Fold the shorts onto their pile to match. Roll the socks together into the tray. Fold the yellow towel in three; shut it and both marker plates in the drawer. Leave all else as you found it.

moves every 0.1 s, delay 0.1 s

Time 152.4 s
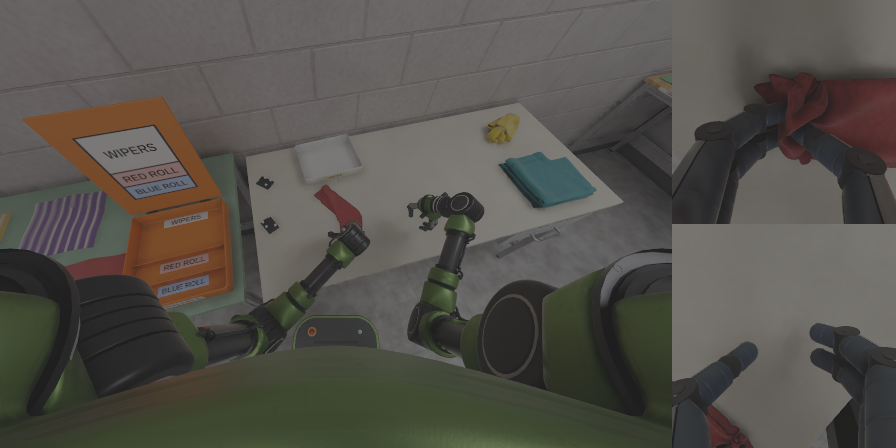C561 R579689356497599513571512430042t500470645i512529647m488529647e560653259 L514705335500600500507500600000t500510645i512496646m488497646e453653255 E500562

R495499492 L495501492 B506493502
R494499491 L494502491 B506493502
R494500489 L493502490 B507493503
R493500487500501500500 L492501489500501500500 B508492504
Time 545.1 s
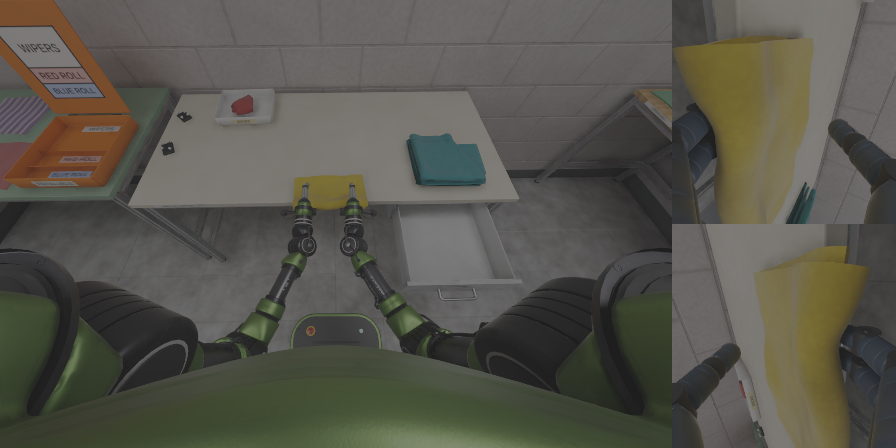C561 R514681379499547588500588453070t500456646i512543647m488545647e556653247 L472682378500547588500412547072t500545646i512457647m488457647e443653241 E500562

R500502498t500505500i500495500m500495500 L500502498t500496500i500505500m500505500
R500502498t500505500i500495500m500495500 L500502498t500496500i500505500m500505500
R500502497t500505500i500495500m500495500 L500502498t500495500i500505500m500505500
R500502497t500505500i500495500m500495500 L500503497t500495500i500505500m500505500
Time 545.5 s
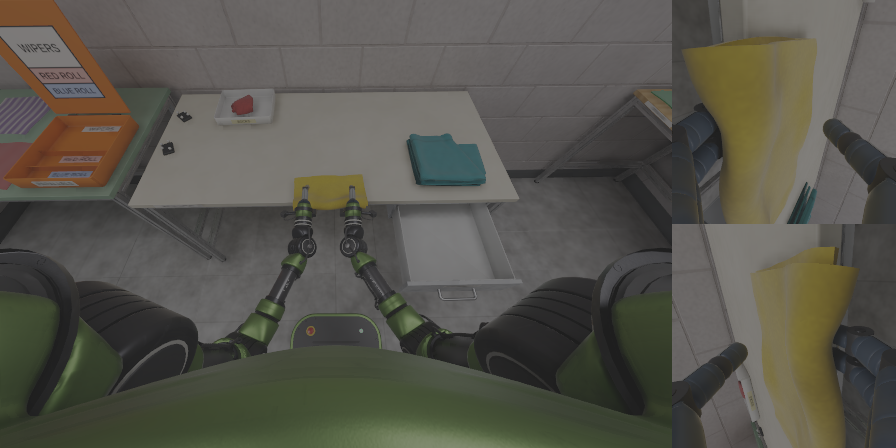C561 R514682378499547588500588453059t500462646i512537647m488539647e556653247 L472682378500547588500412547061t500540646i512462647m488462647e443653241 E500562

R500503497t500505500i500495500m500495500 L501503497t500495500i500505500m500505500
R500503498t500505500i500495500m500495500 L501503497t500495500i500505500m500505500
R500503498t500505500i500495500m500495500 L500502498t500495500i500505500m500505500
R500502498t500505500i500495500m500495500 L500502498t500494500i500505500m500505500
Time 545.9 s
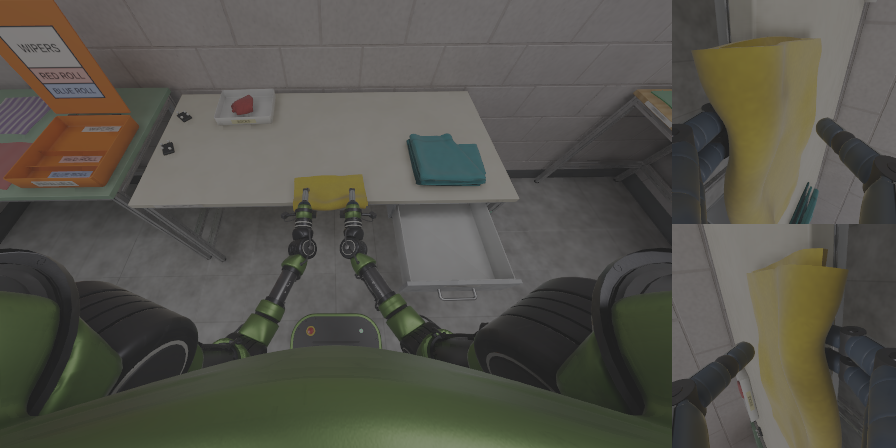C561 R514684377499547588500588453048t500468646i512532647m488534647e556653247 L472684377500547588500412547049t500534646i512468647m488468647e443653240 E500562

R500502497t500505500i500495500m500494500 L500502497t500494500i500505500m500505500
R500502497t500505500i500495500m500494500 L500502497t500494500i500505500m500505500
R500503497t500505500i500495500m500494500 L500502497t500494500i500505500m500506500
R500503498t500505500i500495500m500494500 L500502498t500494500i500505500m500506500
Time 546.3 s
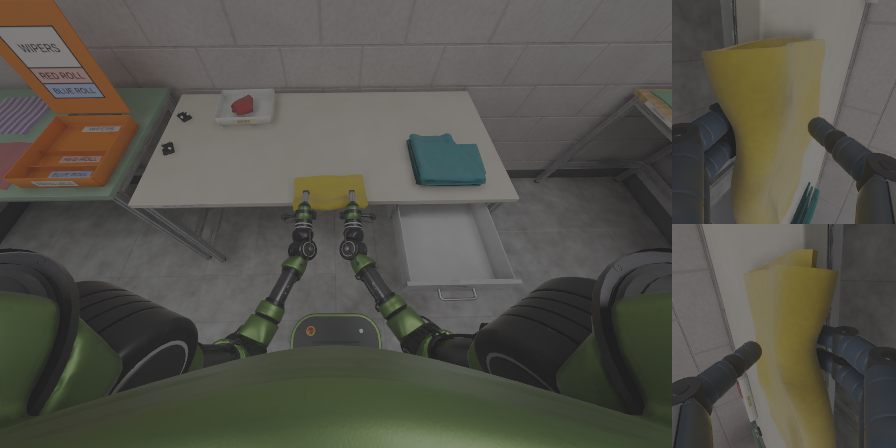C561 R514685377499547588500588453035t500474646i512526647m488527647e556653246 L472685376500547588500412547036t500527646i512474647m488474647e443653240 E500562

R500503498t500505500i500495500m500494500 L500502497t500494500i500506500m500506500
R500502498t500505500i500495500m500494500 L500503497t500494500i500506500m500506500
R500502497t500505500i500495500m500494500 L500503497t500494500i500506500m500506500
R501502497t500505500i500495500m500494500 L500503498t500494500i500506500m500506500
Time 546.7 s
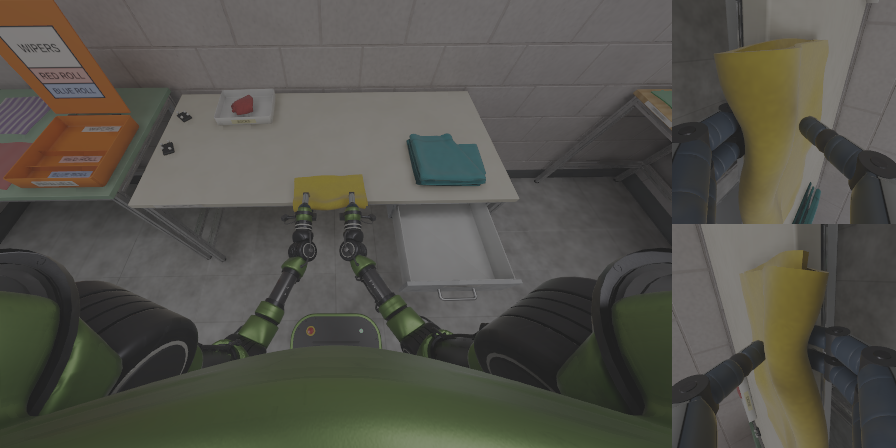C561 R514686376499547588500588453023t500480646i512521647m488521647e556653246 L472686376500547588500412547022t500520646i512480647m488481647e443653240 E500562

R501502497t500505500i500495500m500494500 L501502498t500494500i500506500m500506500
R500502498t500506500i500494500m500493500 L501502497t500494500i500506500m500506500
R500503498t500506499i500494499m500493499 L500502497t500493500i500506500m500506500
R500503498t500506500i500494500m500492499 L500503497t500493499i500506499m500506499
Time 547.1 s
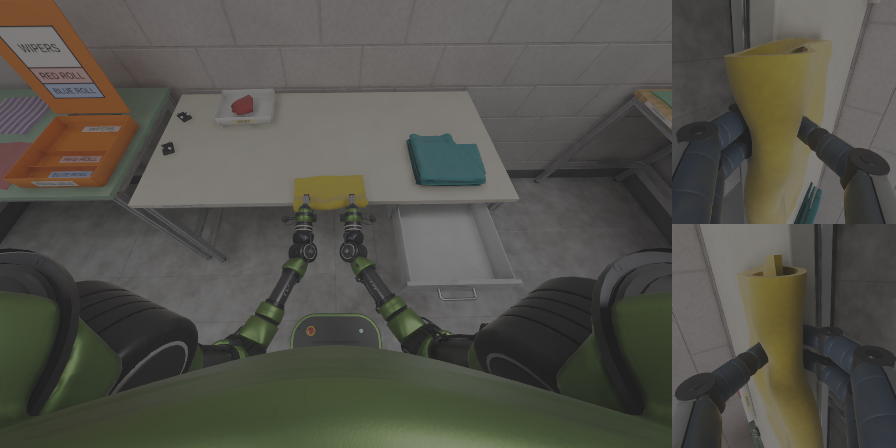C561 R514687376499547588500588453013t500485646i512516647m488515648e556653246 L472687375500547588500412547009t500513646i512486647m488487647e443653240 E500562

R500503497t500506499i500494499m500493499 L500502497t500493499i500506499m500507499
Rt500504499i500493499m500493499 L500502498t500497499i500506499m500507499
Rt500501499i500492499m500492499 Li500506500
Rm500491498 Li500507499m500508499
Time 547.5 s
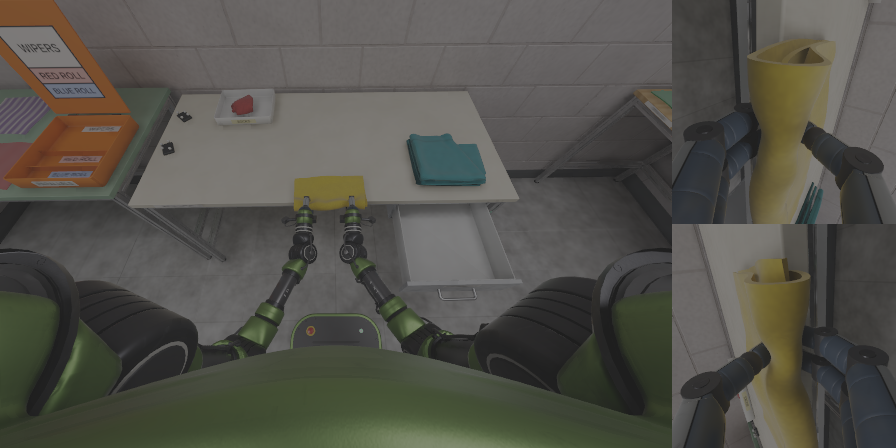C561 R514688375499547588500588453009t500486646i512514648m488512648e556653246 L472688374500547588500412547006t500513647i512489648m488490648e443653239 E500562

Ri500492498m500491498 Li500508499m500508499
Ri500491498m500491498 Li500508499m500508499
Rt500503499m500496498 L500499499i500508498m500504498
Ri500492499 Lt500486494i500509495m500510495
Rt500511496i500491496m500490496 Lt500474487i500518490m500520490
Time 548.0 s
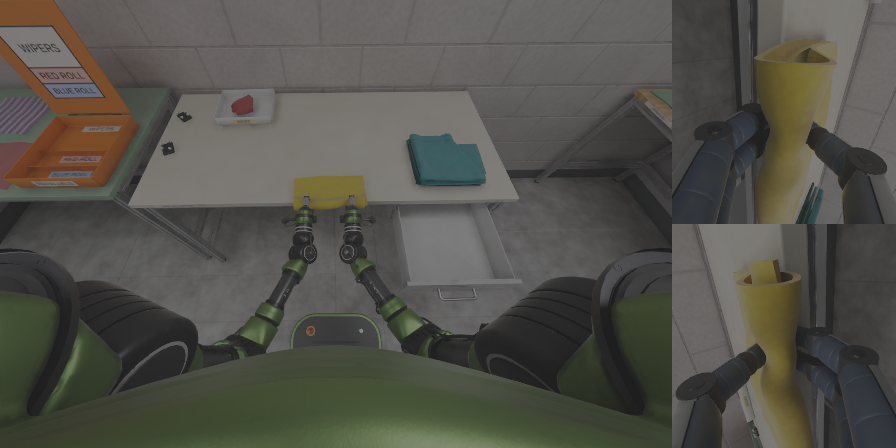C561 R514688375499547588500588453009t500483647i512509649m488509648e556653246 L472688374500547588500412547004t500514647i512493648m488493648e443653239 E500562

Rt500523489i500482491m500480491 Lt500464478i500527484m500528484
Rt500533481i500474485m500472485 Lt500463477i500528484m500529484
Rt500534479i500473483m500471483 Lt500464477m500528484
Rt500533480i500473484m500472484
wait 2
R500497499499500501500 L500497499499499500500
R500492499497500501500 L500492499497499500500
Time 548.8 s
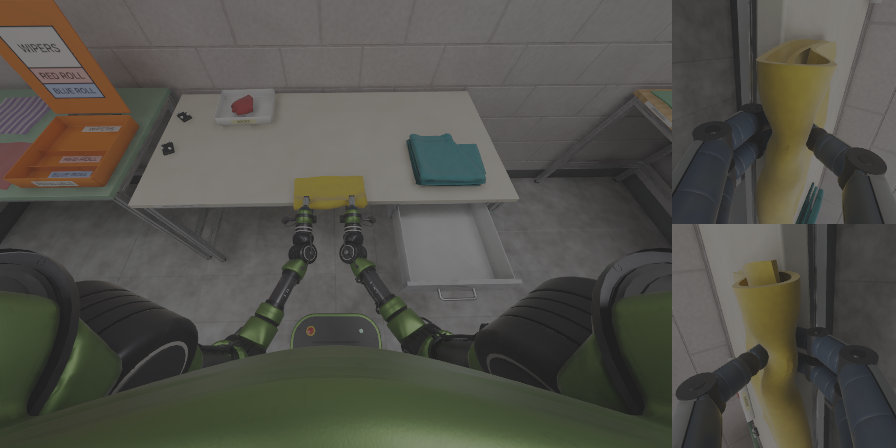C561 R514688375499547588500588453005t500486645i512508647m488507647e556653246 L472688374500547588499412547002t500513646i512493647m488494647e443653239 E500562

R501487499496500500500 L500487499496500500500
R501485499496500500500 L500485499496500500500
R501485499496500500500 L499484499496500500500
R500484499495500500500 L500484500496500500500
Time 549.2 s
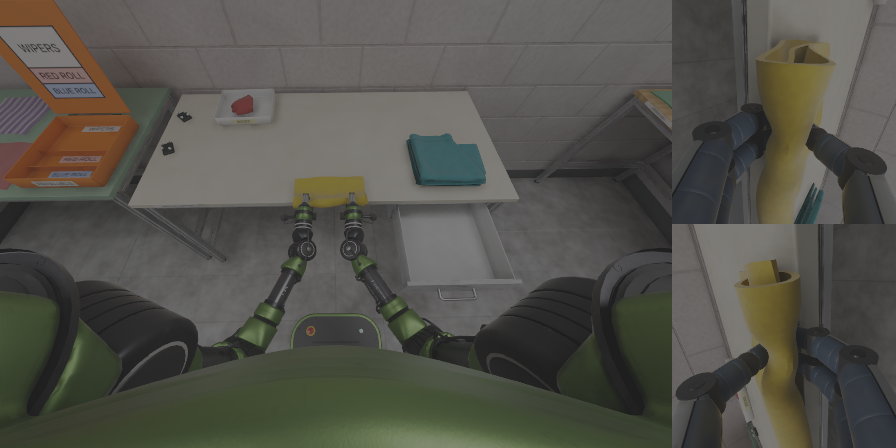C561 R514683375499551586500586449005t500486645i512508647m488507647e557653245 L472683374500552586499414552002t500513646i512493647m488494647e442653238 E500562

R500483499495500500500 L500483500495499500500
R500482499495500500500 L500482499495499500500
R500481498495500500500 L501481499495500500500
R500480498494500501500 L500480498494500500500
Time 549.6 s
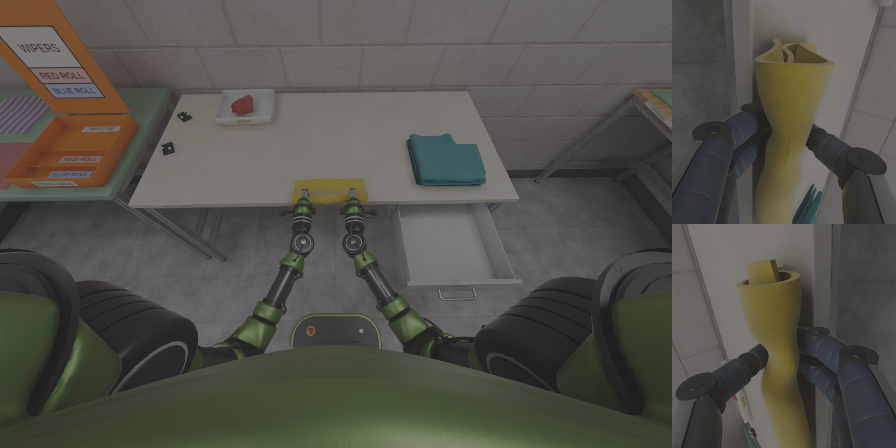C561 R514678375499557582500582443005t500486645i512508647m488507647e557653244 L472678374499557582499418557002t500513646i512493647m488494647e442653238 E500562

R500479497494500501500 L500479498494500500500
R500479496493500500500 L500479496493500500500
R500478495493500500500 L500479495493500501500
R500478494493500500500 L500479494493500501500
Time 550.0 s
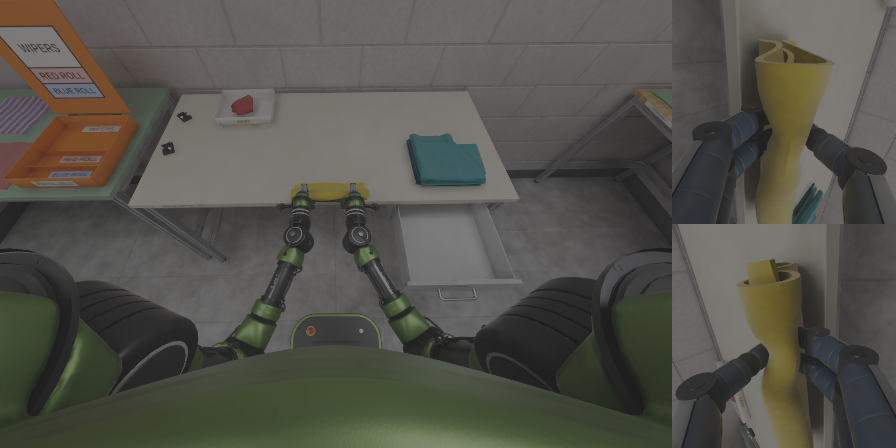C561 R514670374499563577500577437005t500486645i512509647m488507648e557653244 L472670373499563577499423563002t500512646i512493647m488494647e442653238 E500562

R500479493493500500500 L501479493493500500500
R500481492493500500500 L501481492493500500500
R500483492493500500500 L500482491493500500500t500465478
R501484491494500500500 L500484491494500500500
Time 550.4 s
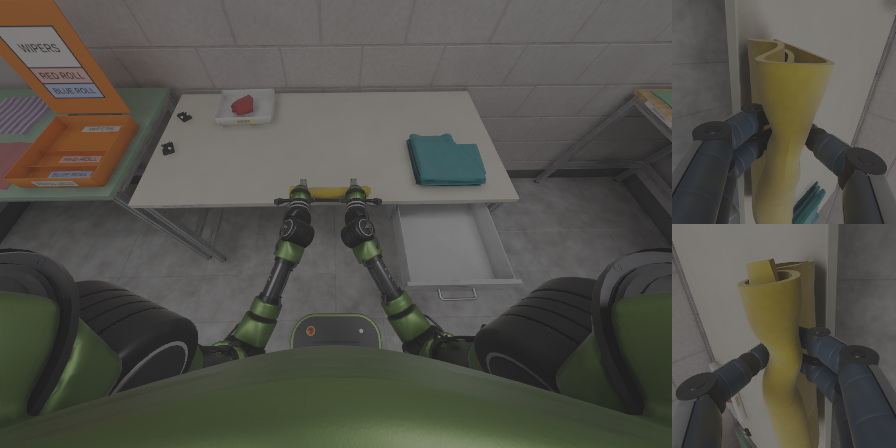C561 R514664371499570572500572430004t500486645i512509647m488507648e557653245 L472664371499570572499428570002t500512646i512493647m488494647e442653239 E500562

R501486490494500500500 L500486490495500500500
R500487488495500500500 L500488488495500500500
R500488487495500500500 L500489487495500500500
R500490486495500500500 L500489486495500500500
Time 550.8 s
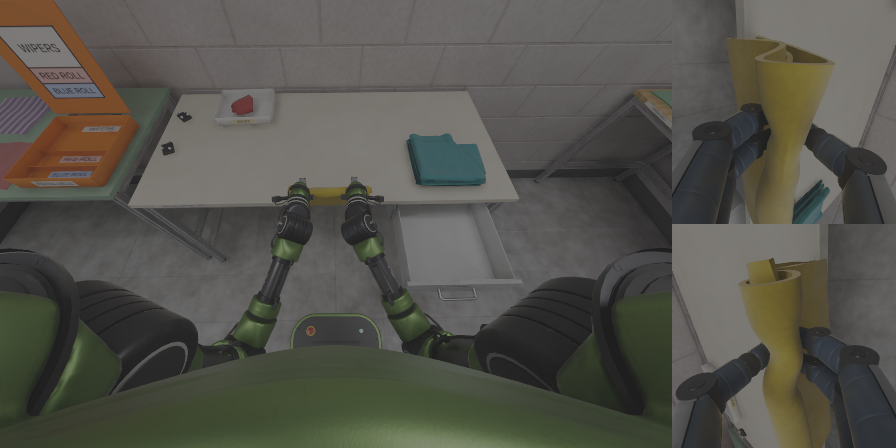C561 R515659367499574567500567426004t500487644i512509647m488508648e557653245 L472659367499574567499433574002t500512646i512493647m488494647e442653239 E500562

R500491486496500500500 L500490485496500500500
R500492485496500500500 L500492485496500500500
R500492485496500500500 L500493485496500500500
R500492485496500500500 L500493486496500500500
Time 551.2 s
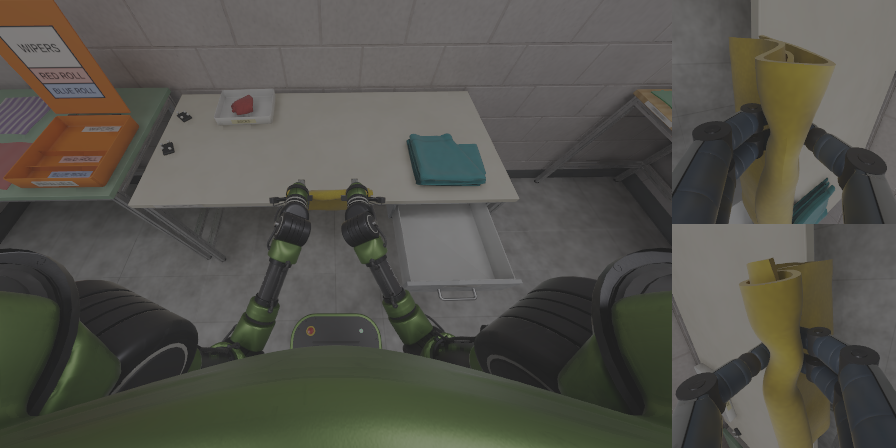C561 R515656362499578563501563422004t500487644i512509647m488508648e558653244 L472656362499578563499437578002t500512646i512493647m488494647e442653238 E500562

R500494489 L500494489
R501497493
L500499497
hold
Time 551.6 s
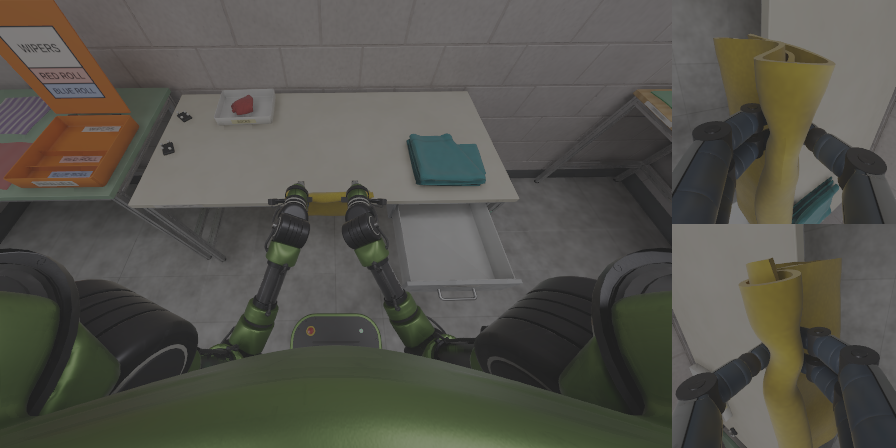C561 R515655360499579562501562421004t500487644i512509647m488508648e558653243 L472655359499579561499439579002t500512646i512493647m488494647e441653237 E500562

hold
L500499499
hold
hold
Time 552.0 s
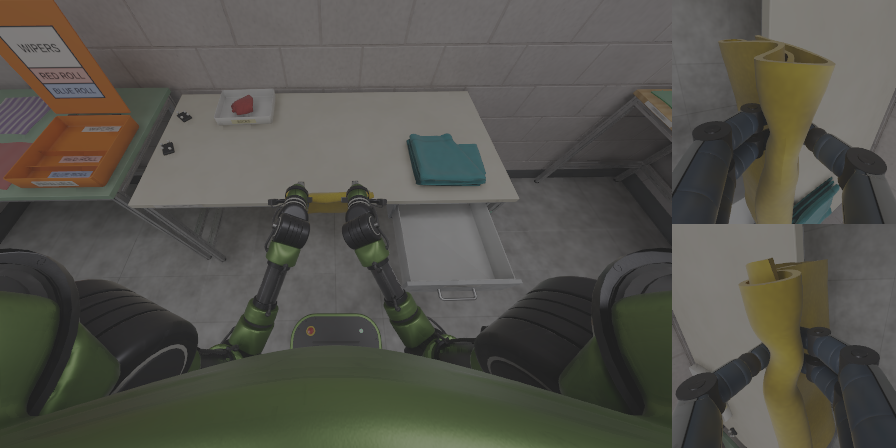C561 R515655360499579561501561421004t500487644i512509647m488508648e558653243 L472655359499579561499439579002t500512646i512493647m488494647e441653237 E500562

hold
hold
hold
hold
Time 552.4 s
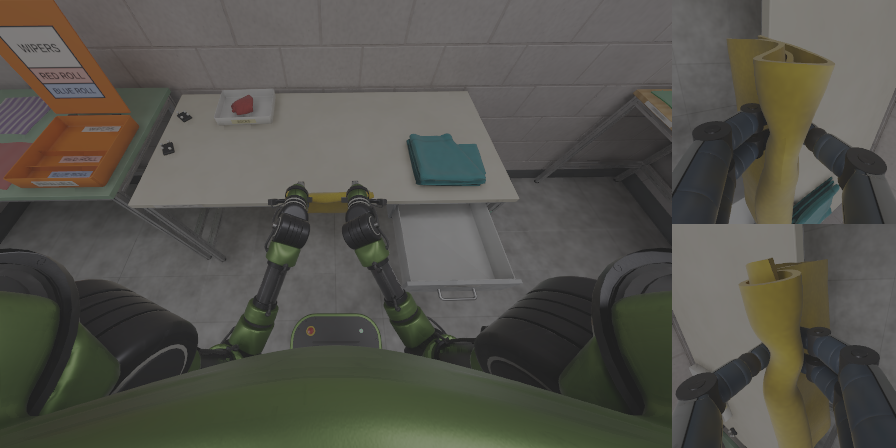C561 R515655360499579561501561421004t500487644i512509647m488508648e558653243 L472655359499579561499439579002t500512646i512493647m488494647e441653237 E500562

hold
hold
hold
hold
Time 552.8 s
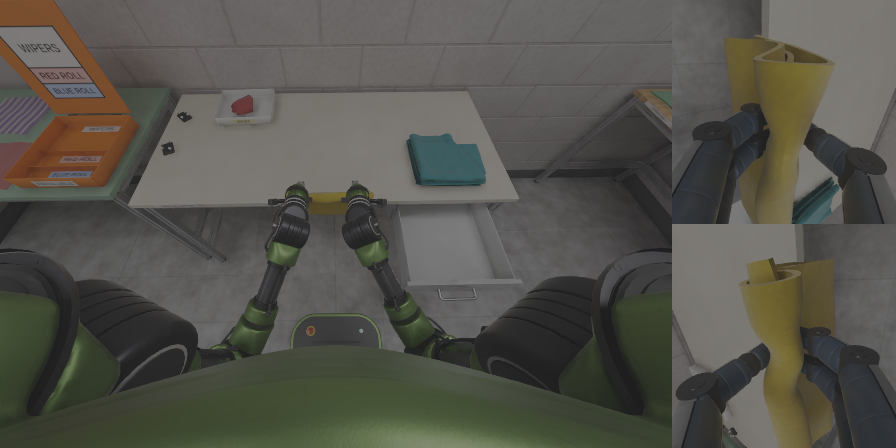C561 R515655360499579561501561421004t500487644i512509647m488508648e558653243 L472655359499579561499439579002t500512646i512493647m488494647e441653237 E500562

hold
hold
hold
hold
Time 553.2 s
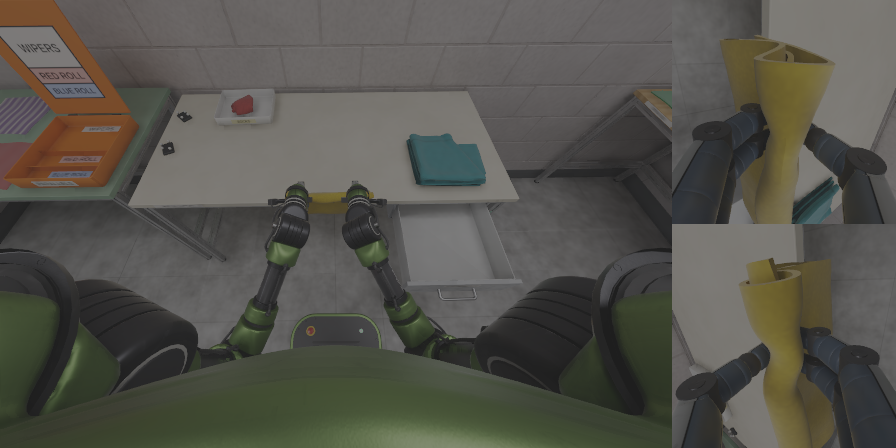C561 R515655360499579561501561421004t500487644i512509647m488508648e558653243 L472655359499579561499439579002t500512646i512493647m488494647e441653237 E500562

hold
hold
hold
hold
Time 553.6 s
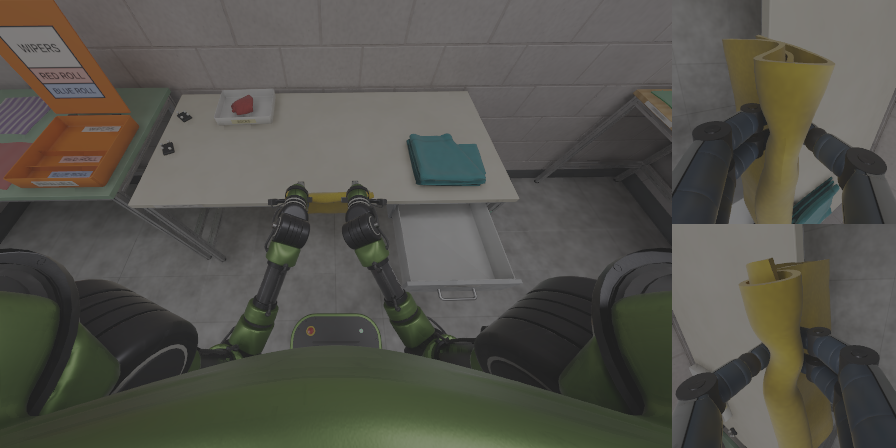C561 R515655360499579561501561421004t500487644i512509647m488508648e558653243 L472655359499579561499439579002t500512646i512493647m488494647e441653237 E500562

hold
hold
hold
hold
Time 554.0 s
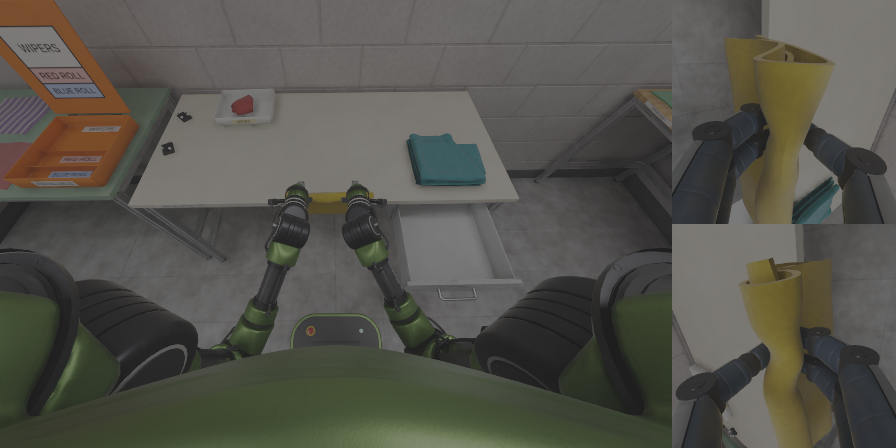C561 R515655360499579561501561421004t500487644i512509647m488508648e558653243 L472655359499579561499439579002t500512646i512493647m488494647e441653237 E500562

hold
hold
hold
hold
